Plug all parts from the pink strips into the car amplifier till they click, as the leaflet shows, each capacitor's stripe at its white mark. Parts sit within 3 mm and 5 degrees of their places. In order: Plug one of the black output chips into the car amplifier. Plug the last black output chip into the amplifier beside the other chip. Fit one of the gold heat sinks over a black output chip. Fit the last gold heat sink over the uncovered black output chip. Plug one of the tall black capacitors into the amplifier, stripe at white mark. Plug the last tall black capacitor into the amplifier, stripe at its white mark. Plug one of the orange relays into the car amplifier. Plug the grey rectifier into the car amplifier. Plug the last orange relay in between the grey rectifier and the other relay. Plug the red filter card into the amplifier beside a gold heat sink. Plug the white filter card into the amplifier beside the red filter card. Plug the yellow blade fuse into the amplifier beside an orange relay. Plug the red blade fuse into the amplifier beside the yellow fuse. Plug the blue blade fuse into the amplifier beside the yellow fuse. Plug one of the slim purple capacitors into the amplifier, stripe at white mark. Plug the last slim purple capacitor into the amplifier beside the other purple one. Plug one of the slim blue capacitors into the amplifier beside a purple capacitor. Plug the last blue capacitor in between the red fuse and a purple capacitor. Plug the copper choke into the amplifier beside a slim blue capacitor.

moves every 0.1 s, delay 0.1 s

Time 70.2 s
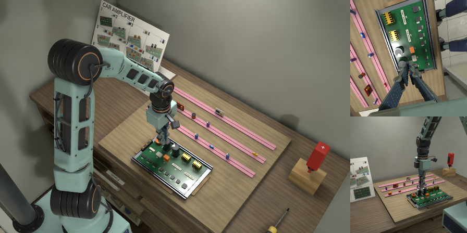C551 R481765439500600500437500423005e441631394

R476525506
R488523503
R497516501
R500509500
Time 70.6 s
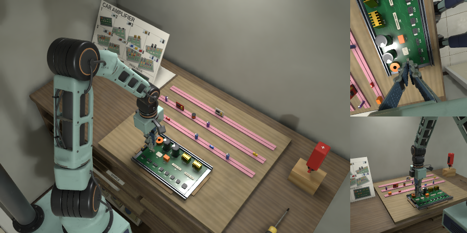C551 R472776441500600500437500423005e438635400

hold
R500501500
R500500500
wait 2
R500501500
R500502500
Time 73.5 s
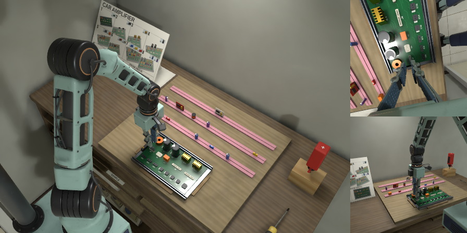C551 R472773446500600501437500423016e438635401

R501494548
R501498549
R500502547
R500504549
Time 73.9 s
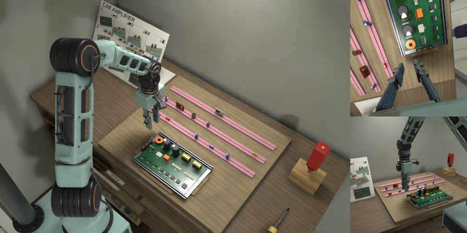C551 R473769466500600499437499423030e436642410

R500507547
R500511547
R501514537
R501514523
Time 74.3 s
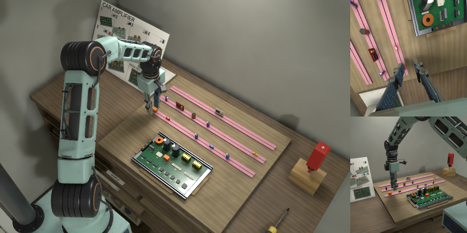C551 R472772487500600499437499423030e437654423

R500512511
R500509504
R500505501
hold
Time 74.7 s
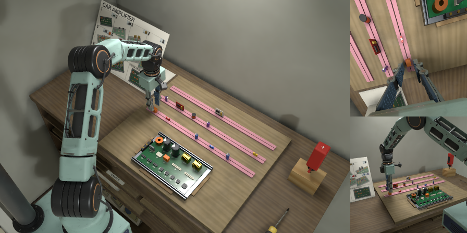C551 R472777494500600499437499423030e438661428

hold
hold
hold
R500507500
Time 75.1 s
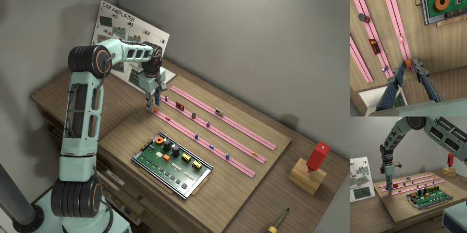C551 R472778493500600500437500423030e438661428

R500513500
R500513500
R500508500500500500477
hold
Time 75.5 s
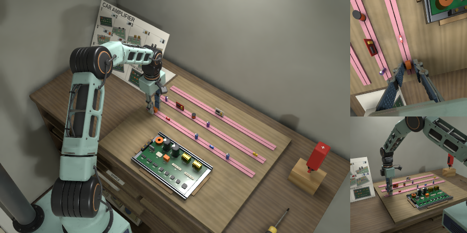C551 R472782493500600500437499423030e439663429

R501501500
hold
hold
hold
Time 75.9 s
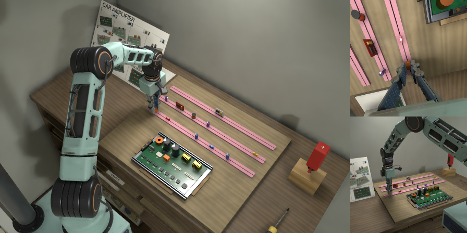C551 R473783493500600500437499423014e439663429

R500500500
R500496500
R500491499500499500500
R500486494500490500500e497489493
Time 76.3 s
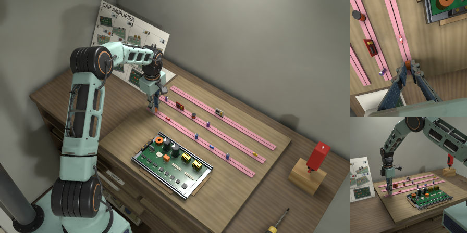C551 R473781493500600500437500422014e439663429

R501483487500480500500
R502482480500469500500
R504484475500462500500
R503486474499459500500
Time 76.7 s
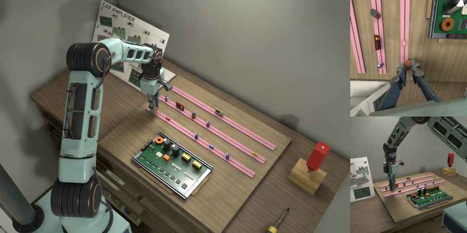C551 R473774487500600500469501405014e439655424

R503487473499458500500
R503489473499459501500
R503491473499458501500
R503492473499458500500
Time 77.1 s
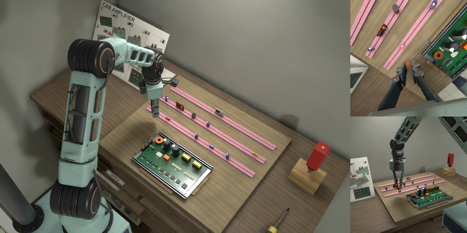C551 R475769475500600500532500405014e444645413

R503492474500459500500
R504492474500459500500
R504493473499458500500
R503495473499457500500
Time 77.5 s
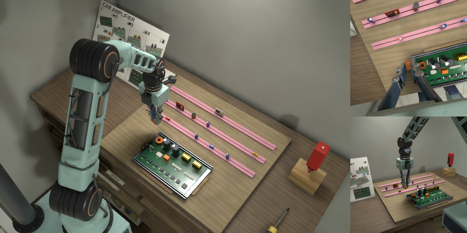C551 R476765463500600501582500443014e449638403

R503496473499458501500
R503497473499458501500
R503499473499458500500
R503501473500458500500
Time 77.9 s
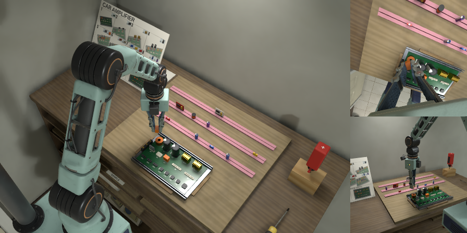C551 R478764451500600500600500505014e453633393

R503504473500458500500
R504509473499459500500
R503516475499460500500
R502522483499473500500
